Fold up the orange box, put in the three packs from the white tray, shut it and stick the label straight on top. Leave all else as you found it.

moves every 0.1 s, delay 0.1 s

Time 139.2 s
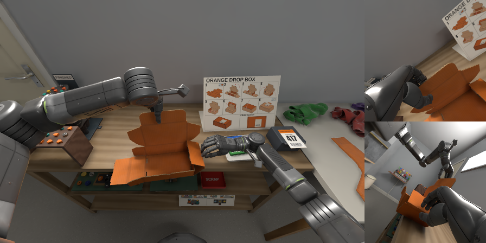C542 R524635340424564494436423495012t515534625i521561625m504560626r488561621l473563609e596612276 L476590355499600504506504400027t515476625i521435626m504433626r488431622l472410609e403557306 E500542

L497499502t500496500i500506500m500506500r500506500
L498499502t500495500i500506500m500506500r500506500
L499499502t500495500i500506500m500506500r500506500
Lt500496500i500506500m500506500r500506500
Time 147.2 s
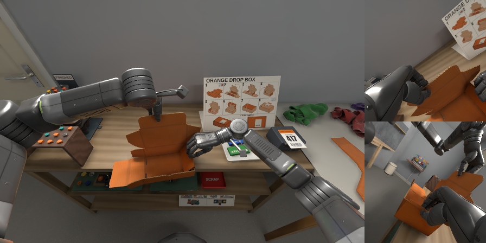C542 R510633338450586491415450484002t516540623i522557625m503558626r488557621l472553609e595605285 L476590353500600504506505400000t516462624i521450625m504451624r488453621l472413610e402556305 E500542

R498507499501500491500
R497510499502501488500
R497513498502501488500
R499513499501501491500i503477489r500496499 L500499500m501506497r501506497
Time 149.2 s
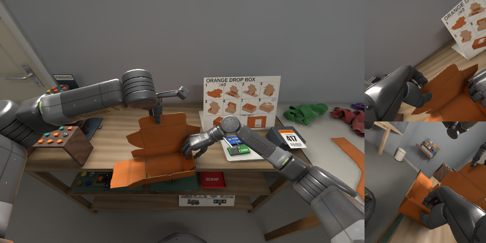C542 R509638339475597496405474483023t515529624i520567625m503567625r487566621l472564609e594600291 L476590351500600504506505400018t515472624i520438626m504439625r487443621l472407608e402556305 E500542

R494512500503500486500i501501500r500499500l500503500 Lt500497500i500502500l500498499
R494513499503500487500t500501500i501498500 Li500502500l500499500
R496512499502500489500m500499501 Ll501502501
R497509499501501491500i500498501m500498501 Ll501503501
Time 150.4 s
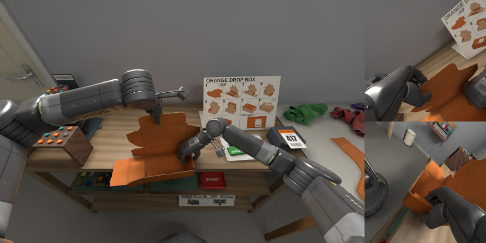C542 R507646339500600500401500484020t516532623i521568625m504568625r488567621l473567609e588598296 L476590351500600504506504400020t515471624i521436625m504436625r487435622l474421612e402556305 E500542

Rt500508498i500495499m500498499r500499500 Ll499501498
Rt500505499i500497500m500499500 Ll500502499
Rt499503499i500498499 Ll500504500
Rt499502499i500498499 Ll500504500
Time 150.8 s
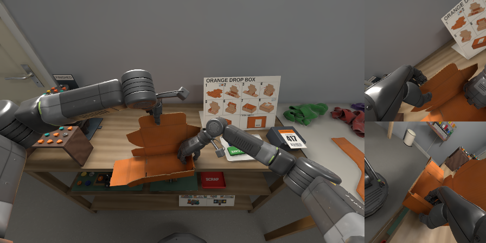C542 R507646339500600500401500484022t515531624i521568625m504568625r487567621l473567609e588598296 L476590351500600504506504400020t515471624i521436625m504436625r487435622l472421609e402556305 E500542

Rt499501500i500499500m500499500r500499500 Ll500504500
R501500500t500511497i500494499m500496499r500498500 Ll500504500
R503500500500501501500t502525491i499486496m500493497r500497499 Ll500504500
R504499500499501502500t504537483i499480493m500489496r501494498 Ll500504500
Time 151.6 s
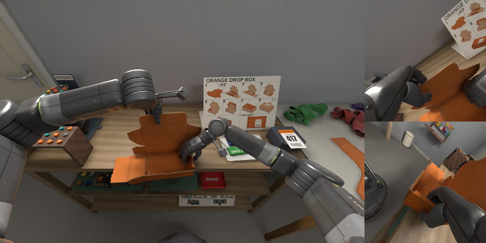C542 R508646340497600499401497485015t516536622i521567625m504567625r488566621l473566609e590598295 L476590351500600504506504400020t515470624i521436625m504436625r487435622l472432610e402556305 E500542

R501497499e503497501
hold
R500499500500500499500
R500500501500501498500 L501499501
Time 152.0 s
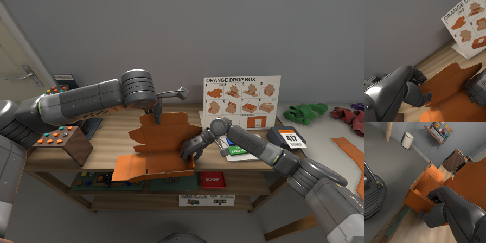C542 R509645340495600499401495484015t516536623i521567625m503566625r487565621l473565609e591597295 L476590351500600504506504400020t515470624i521436625m504436625r487435622l472433610e402556305 E500542

R501500504500502499500 L502499505501501500500
R502500506500503500500 L503499509501503500500
R502499507500503500500t501530485m501488495 L503499510500503500500
R502499507501503500500 L503499510500503500500
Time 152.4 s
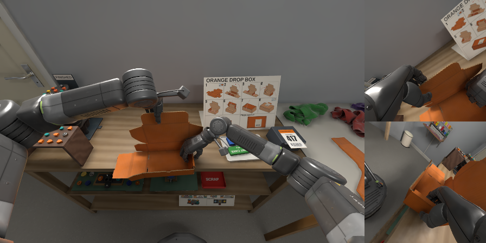C542 R509645341497600499401497487015t516536623i521566625m503566625r487565621l473565609e590597295 L477590353500600505505505400020t515470624i521436625m504436625r487435622l472433610e402556306 E500542

R502498508501503500500 L503499510500503500500
R502501506500503500500 L503499508
R501504503
R500506500
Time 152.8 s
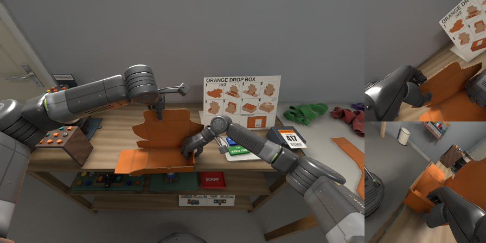C542 R510645345497600500401497490015t516536623i521566625m504566625r487565621l473565609e590597296 L478590357500600505501505400020t515470624i521436625m504436625r487435622l472433610e403556306 E500542

hold
hold
hold
R500500499500500501500
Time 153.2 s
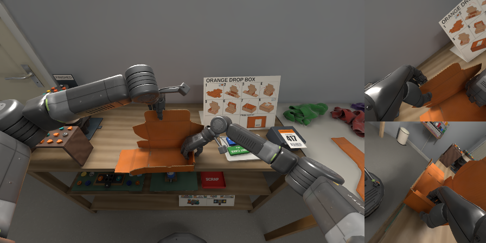C542 R510646345496600500400496491015t516536623i521566625m504566625r487565621l473565609e589597296 L478590357500600505501505400020t515470624i521436625m504436625r487435622l472433610e404557307 E500542

R501497499500500502500
R501494499500500504500
R501492499500500505500t500529486 L500499499
R501492498500500506500
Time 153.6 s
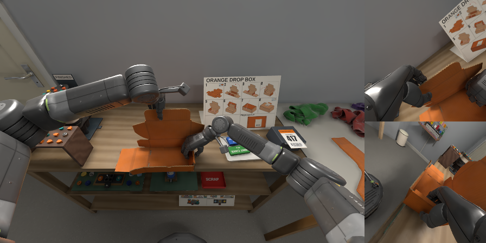C542 R510645345493600499401493491015t516536623i521566625m504566625r487565621l473565609e590597295 L478590357500600505501505400020t515470624i521436625m504436625r487435622l472433610e404557306 E500542

R501494498500500506500
R501495499500500505500
hold
hold
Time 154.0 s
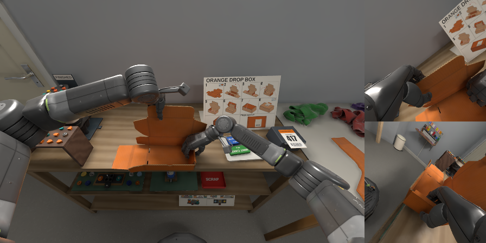C542 R510643345486599499401486491015t515536623i521566625m504566625r487565621l473565609e591598294 L478590357500600505501505400020t515470624i521436625m504436625r487435622l472433610e403557306 E500542

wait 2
Rt500515495i500489497m500494498r500497499
Rt500501500i500499500m500499500r500499500
Rt500499500i500501500m500501500r500501500l500501500
Ri500501500m500501500r500502500l500502500
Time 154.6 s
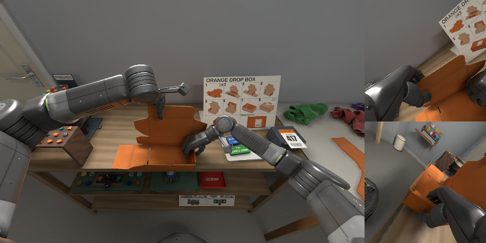C542 R510643345486599499401486491017t516534623i521567625m504567625r487565621l473565609e592598293 L478590357500600505501505400020t515470624i521436625m504436625r487435622l472433610e404557306 E500542

Rt500501499i500501499m500501499l500503500
Rl500502500
hold
Rt499502499i500499500
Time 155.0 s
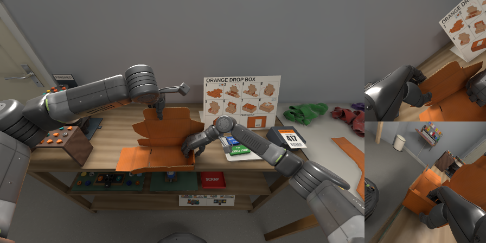C542 R510643345486599499401486491022t516532623i521570625m504569625r487568621l473568609e592598293 L478590357500600505501505400020t515470624i521436625m504436625r487435622l472433610e404557306 E500542

Rt499500500r500498501
Rt500506499i500496500m501498500
Rt501512497i500493499m501496499
Rt502518494i500491498m500495499r501496499
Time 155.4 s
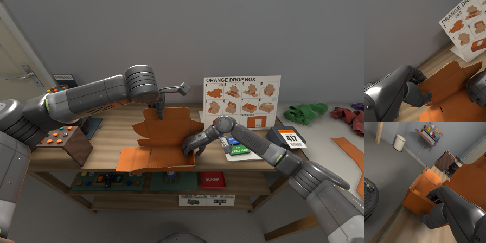C542 R510643345486599499401486491020t516533623i521568625m504568625r487567622l473568609e592598293 L478590357500600505501505400020t515470624i521436625m504436625r487435622l472433610e404557306 E500542

Rt503526488i499486495m500493497r501494498
Rt504527486i499483494m500492497r500496499
Rt503523488i499482494m500490497r500495499l500499500
Rt503521489l500497500
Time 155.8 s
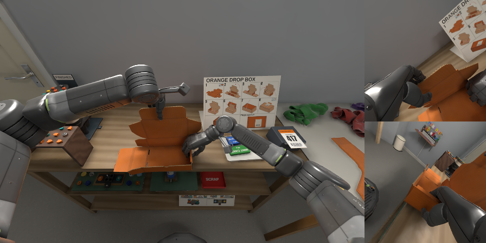C542 R510643345486599499401486491003t516545619i520563624m504563623r488563621l473568609e592598293 L478590357500600505501505400020t515470624i521436625m504436625r487435622l472433610e404557306 E500542

Rt503522488i500481493m501490497r501495498l500496500
Rt504525487i500481493m501490497l500496500
Rr500496499l500497500
Ri499481492
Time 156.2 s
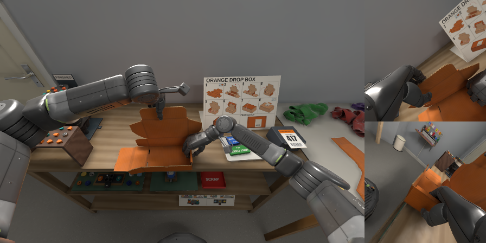C542 R510643345486599499401486491003t516544620i521562624m505562624r488561621l473563609e592598293 L478590357500600505501505400020t515470624i521436625m504436625r487435622l472433610e404557306 E500542

hold
hold
R508500499500499499500i499480492m500490496r501495498l500499500 L507499498500499500500
R516501498500497499500 L515499496500498500500
R524502498500496499500 L522499495500497500500
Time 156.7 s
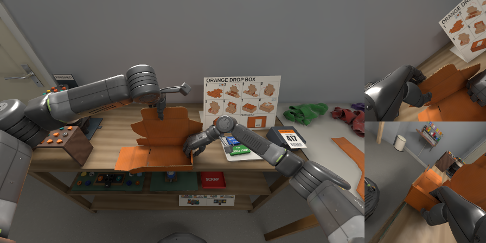C542 R512643345487599499401487490002t517544621i521562624m504561624r488561621l473562609e592598293 L480590357500600505502505400020t515470624i521436625m504436625r487435622l472433610e405557307 E500542

R526502498500496500500 L525498494500496500500
R528502498500496500500 L526498494500495500500
R526502498500496499500 L525498494501496500500e526495510
R521502498500496499500t502525487r500497499 L519499495501497500500
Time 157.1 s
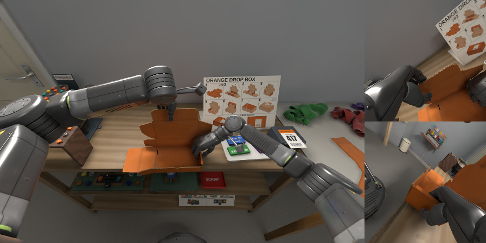C542 R522644344487599498402487484002t517544621i522562624m504561624r488560620l473562609e596598291 L489590355500600504507505400020t515470624i521436625m504436625r487435622l472433610e413556311 E500542

R514501499 L512499497500498500500
R506503499501499496500 L505499498
R500504499501500492500
R497505499501500488500
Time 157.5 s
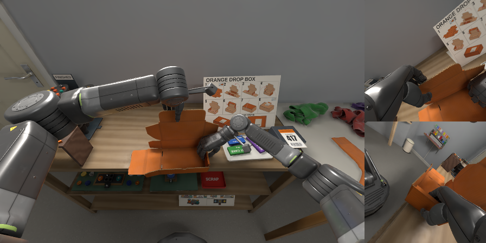C542 R527645344490600498402490481002t517544621i522562624m504561624r488560621l473562609e598597290 L494590354499600505510505401020t515470624i521436625m504435625r487435622l472433610e419555313 E500542

R497505499501500487500e494491510 L499499499
R498505499502500488500t501526486
R499505498502500491500
hold
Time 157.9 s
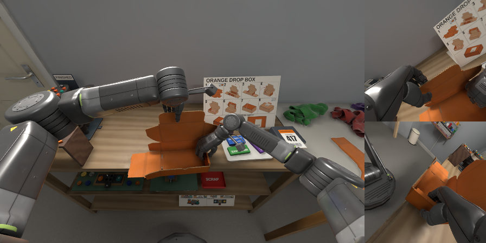C542 R527646345505600500402505481003t517543622i522561624m504560624r488560621l473562609e597594293 L494590355500600505510505401020t515470624i521436625m504435626r487435622l472433610e419555313 E500542

R500505499500500497500
hold
hold
R500499499500500500500 L500499499
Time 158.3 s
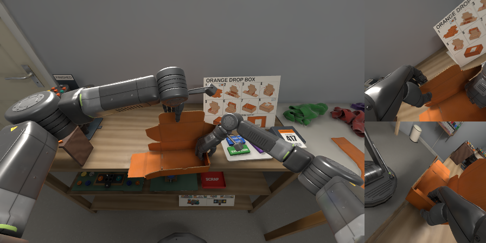C542 R527646345508600500402508481003t517543622i522561624m504560624r488559621l473562609e596593295 L494590355499600505510505401020t515470624i521436625m504435626r487435622l472433610e419555313 E500542

hold
hold
hold
hold
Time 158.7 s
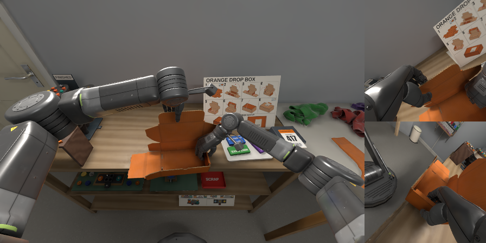C542 R527646344508600500402507481003t516542622i522561624m504560624r488559621l473562609e596593294 L494590354499600505510505401020t515470624i521436625m504435625r487435622l472433610e419555313 E500542

R500499499500500500500
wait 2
R499499499
Rt501521489i499486495m500494497r500498500
Rt500508497i499495499m500498499r500499500
Rt500499500i500501500m500501500r500501500l500501500
Rt500499500i500501500m500501500r500502500l500502500
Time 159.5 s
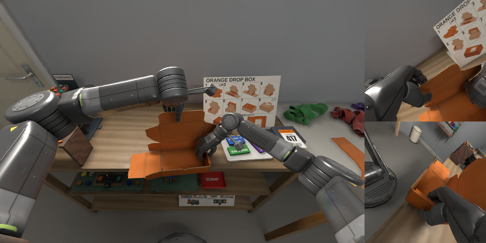C542 R527646344507600500402507481004t516542622i521561624m504560624r488559621l473562609e596593294 L494590354499600505510505401020t515470624i521436625m504436625r487435622l472433610e419555313 E500542

Rt500499500i500502500m500502500r500502500l500503500
Rt500499500i500502500m500502500r500503500l500503500
Rt500494500i500505500m500505500r500505500l500506500
Rt499489501i500507501m500506501r500505500
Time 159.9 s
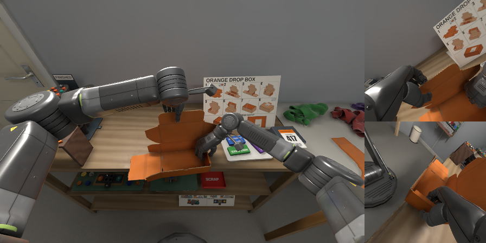C542 R527646344508600500402507481010t516538623i521564624m504563624r488562621l473565609e596593294 L494590354499600505510505401020t515470624i521436625m504436625r487435622l472433610e419555313 E500542

Rt499487501i500508501m500506501
Rt499492501i500505501m500505501
Rt499498501i499500500r500501501l499501500
Ri500497500m500499500
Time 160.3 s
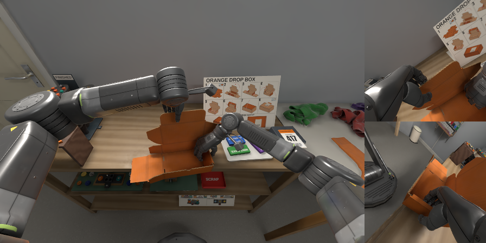C542 R527646344508600500402507481030t515526624i521572625m504570625r488567621l473569609e596593294 L494590354499600505510505401020t515470624i521436625m504436625r487435622l472433610e419555313 E500542

Rt500501500i500495500m500496500r500501501
hold
Rt501507499m500500499r500499500l500497500
Rt501514497i500496499m500499499r500497499
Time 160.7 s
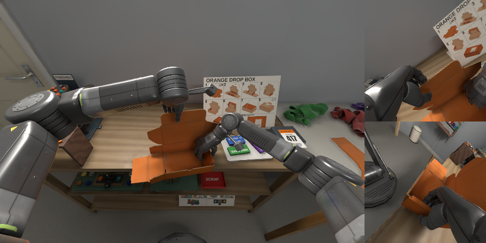C542 R527646344508600500402507481028t515526624i521569626m504569625r488568622l472570609e596593294 L494590354499600505510505401020t515470624i521436625m504436625r487435622l472433610e419555313 E500542

Rt501516496i500495498m500498499
R500495499500500499500t501509498m500499500
R500489499501500499500t500501500i500497499m500499500l500498500
R500477499t500496501i500499500
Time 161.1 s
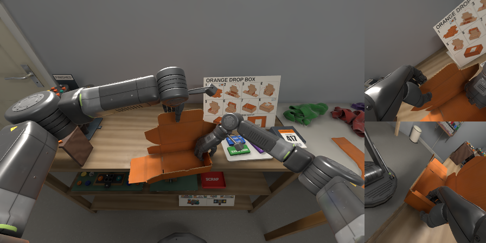C542 R527646344508600500402508481014t516538622i521566625m504567624r488566621l472567609e596593294 L494590354499600505510505401020t515470624i521436625m504436625r487435622l472433610e419555313 E500542

R500465499t499496501
R498460500t500497501i500500501m500500501
R497465503r500501500
R497477503t500499500l500499500
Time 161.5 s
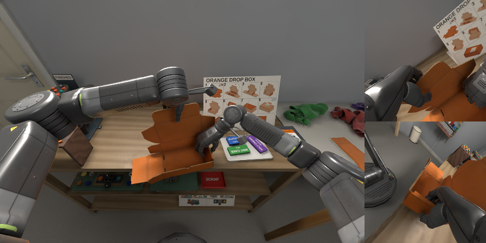C542 R527634344508600501402508481020t515532624i521567625m504567625r488566621l472566609e598589296 L494590354499600505510505401020t515470624i521436625m504436625r487435622l472433610e419555313 E500542

hold
hold
Rt500501500m500500499
hold
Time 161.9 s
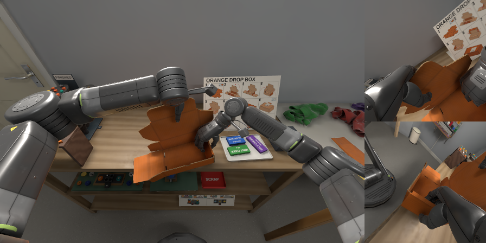C542 R526629345508600501402508481023t515530624i521567626m504568626r488567621l473565609e597587297 L494590354499600505510505401020t515470624i521436625m504436625r487435622l472433610e419555313 E500542

R501498500t500505499i499498499m500499499
R504498503t502518495i499491497m500495499r500498500
R508497506t504531487i499483494m500492497r500496499
R506498505t505535483i499480493m501490497r500495499
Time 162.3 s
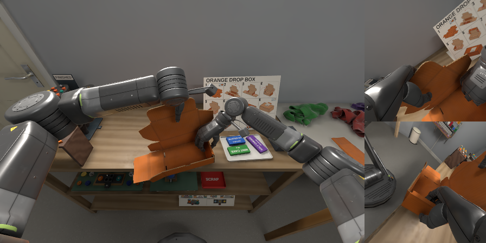C542 R527629346508600501402508481017t515534623i521566625m504567625r488567621l473565609e597586297 L494590354499600505510505401020t515470624i521436625m504436625r487435622l472433610e419555313 E500542

R503499502t503524487i500482492r500496499
R499501500t503523488i500479492m500491497r500496499l500496499
R499502499t503524488
R499504499i498479491m500491496
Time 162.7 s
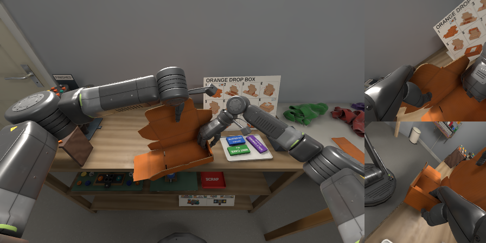C542 R529629347508600501402508481003t516544621i522562624m504562624r488563621l473564609e597586297 L494590354499600505510505401020t515470624i521435625m504436625r487435622l472433610e419555313 E500542

R500505499t502526486i497478491m501491497
R500507499
R499509499
R499510499
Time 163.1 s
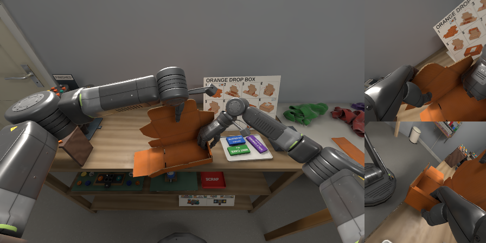C542 R529631347508600501402508481003t515543621i517561624m504561624r487561620l472562608e597587297 L494590354499600505510505401020t515470624i521436625m504436625r487435622l472433610e419555313 E500542

R499508499t504527486i504477490m500491496
R500504499
hold
Rt504527486m501492497r500498500
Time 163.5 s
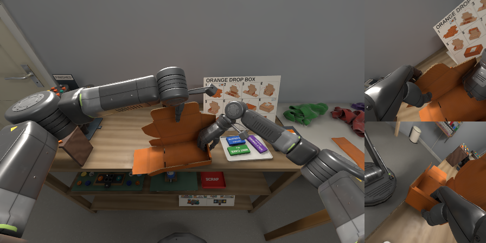C542 R529635347508600501402508481003t514543622i516561624m503560623r488561620l472561608e597589296 L494590354499600505510505401020t515470624i521436625m504436625r487435622l472433610e419555313 E500542

R499499499
hold
R499501498t502522489i504483493m501493497l500500501
R498504498499501501500t501518492i504485495m501494498
R497507497498501503500t500514494i503486495m501495498
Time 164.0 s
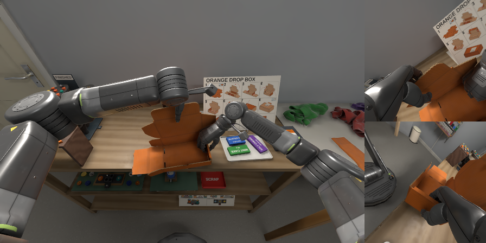C542 R529635347508600501402508481003t515543622i519561625m504560624r487560620l472561609e597589296 L494590354499600505510505401020t515470624i521436625m504436625r487435622l472433610e419555313 E500542

R497508496498500504500t499513495l500499500
R497509495498500504500t499512496i500488496m500495498
R497510496499500504500t499511496i499489496m500496498
R497511496498501504500i499491496l500499500
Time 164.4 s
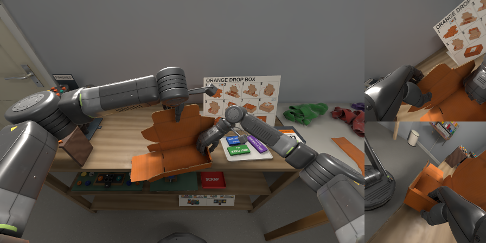C542 R527639346503600498402503481004t515541623i521560625m504560624r487560621l472561609e596591295 L494590354499600505510505401020t515470624i521436625m504436625r487435622l472433610e419555313 E500542

R497511496498501504500t499511495
R497509496498500504500t499510496i500491497
R497508497499500503500t499511496i500489497m500495498l501499500
R497507497499500503500
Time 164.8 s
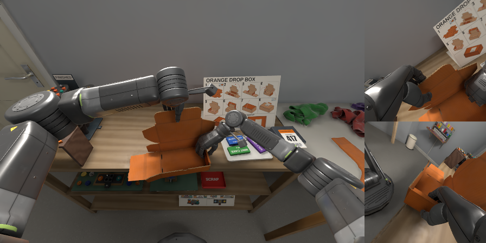C542 R526643345498600495402497482004t515541623i521560624m504560624r487560621l472560609e596594293 L494590354499600505510505401020t515470624i521436625m504436625r487435622l472433610e419555313 E500542

R497506497i500490497l500499500
R498505497499500502500e500501499
R499505498500500501500
R500507499l501498499
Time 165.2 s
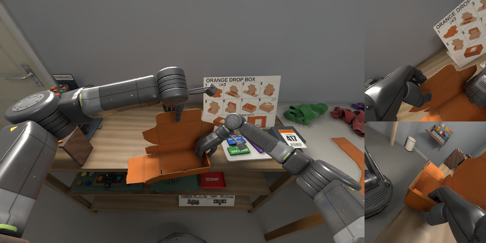C542 R525646344495600494402494482004t515540623i522559625m504560624r487560621l472560609e595596293 L494590354499600505510505401020t515470624i521436625m504436625r487435622l472433610e419555313 E500542

R500508499
R501508499
hold
Ri499492497l501499500
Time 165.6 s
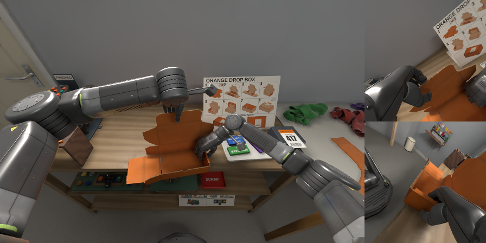C542 R525647345494600494402493482004t515540623i522559625m504560624r487560621l472560609e595596293 L494590355499600505510505401020t515470624i521435625m504436625r487435622l472433610e419555313 E500542

hold
hold
L500484499t500504500i501497500m500496500r500497500l500497500
L501471496501501500500i501496500r500496500l500496500
L508476483505506499500i500497500
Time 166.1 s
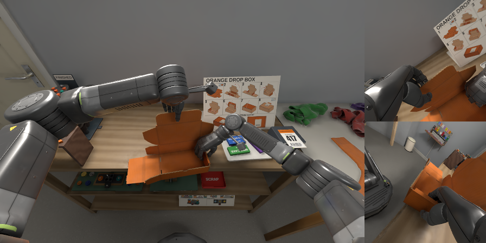C542 R525647345494600494402493482004t515540623i521559624m504560624r487560621l473560609e595596293 L494587355500600505510505401024t515472624i521433626m504434625r487433622l472431610e419555313 E500542

L516496467509512499500
L520514457511515499500
L521522456512516499500e501512500
L521525456512516498500e503514501
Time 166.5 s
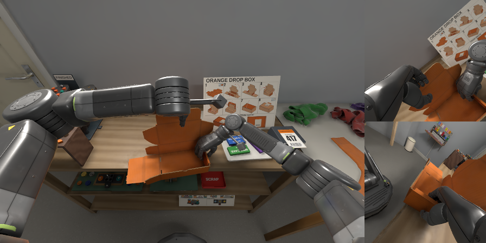C542 R525647345494600494402493482004t515540623i521559624m504560624r487560621l473560609e595596293 L500586343502599517495517402028t515474624i521432625m504432625r487431622l472429610e419554314 E500542

L521527458512516498500e506516502
L521531462511514498500
Rr501497499 L522535470511511498500
L523541482512506498500
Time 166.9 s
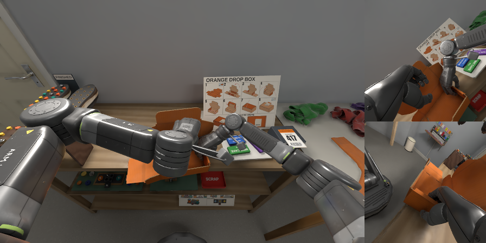C542 R525646345494600494402493482004t515540623i521559624m504560624r487560621l473560609e595596293 L509597327509594532476533409028t515474624i521432625m504432625r487431622l472429610e422560314 E500542

L523546493512501497500e529531500
L523548500511498497500e531532498
L522548503511497497500e530532496
L518544503510498497500e526532493
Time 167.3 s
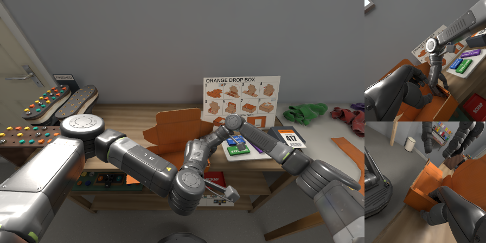C542 R525647345494600494402493482004t515540623i521559624m504560624r488560621l473560609e595596293 L518615325513588546476548415028t515474624i521432625m504432625r487431622l472429610e433573314 E500542

L514539503508498497500e519528492
L508531503504499498500e508526491
L503524503e499525490
L498514505e494517493
